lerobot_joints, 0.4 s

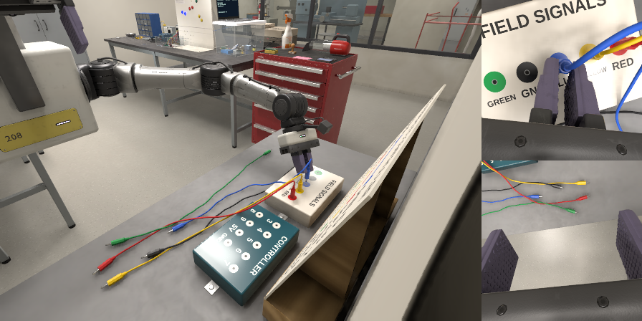R joints 123 14 -81 81 -83 102 -111, 521 -11 429, 42 0 -91, 0 -100 0, 94. L joints 88 50 -90 60 100 -54 -18, 722 432 90, 52 -24 -82, -42 -91 0, 10. Torso joints 255. Camera 961 -95 481, -56 62 -55, 75 67 0
{"right_j1.pos": 123.4, "right_j2.pos": 14.0, "right_j3.pos": -81.1, "right_j4.pos": 81.3, "right_j5.pos": -83.4, "right_j6.pos": 102.1, "right_j7.pos": -111.4, "right_grip.pos": 100, "left_j1.pos": 88.0, "left_j2.pos": 49.6, "left_j3.pos": -90.1, "left_j4.pos": 59.7, "left_j5.pos": 100.1, "left_j6.pos": -54.5, "left_j7.pos": -18.1, "left_grip.pos": 11, "t1.pos": 254.5}

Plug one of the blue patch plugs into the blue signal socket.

{"right_j1.pos": 123.4, "right_j2.pos": 14.0, "right_j3.pos": -81.1, "right_j4.pos": 81.3, "right_j5.pos": -83.4, "right_j6.pos": 102.1, "right_j7.pos": -111.4, "right_grip.pos": 100, "left_j1.pos": 87.4, "left_j2.pos": 49.5, "left_j3.pos": -90.0, "left_j4.pos": 59.3, "left_j5.pos": 100.1, "left_j6.pos": -54.0, "left_j7.pos": -18.5, "left_grip.pos": 0, "t1.pos": 254.5}
